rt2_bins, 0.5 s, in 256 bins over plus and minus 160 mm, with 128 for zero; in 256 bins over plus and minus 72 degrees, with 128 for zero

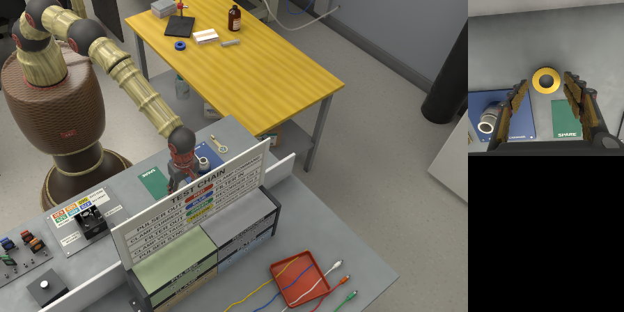R 739 306 35, -1 -1 -100, 17 -99 0, 72. Base. Camera 1527 52 1261, -55 30 -78, 44 90 4

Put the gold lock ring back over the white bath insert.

0 128 128 119 128 128 128 193 128 128 128
